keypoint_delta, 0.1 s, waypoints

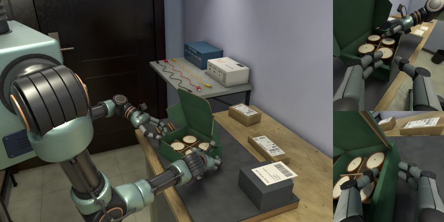R 147 669 872, 36 46 81, 78 32 -53, 43, tips 0 -31 145, 12 30 147, -12 29 146. L -42 624 969, 78 35 -51, -55 0 -83, 24, tips 0 21 146, 12 -20 147, -12 -20 146. Base. Camera 772, -1 47 88, 100 3 0

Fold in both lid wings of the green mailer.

R494485489495499504502502500t500500500i500500500m500499500 L500499501497502496502502503t500500500i500500500m500494502 B500500500
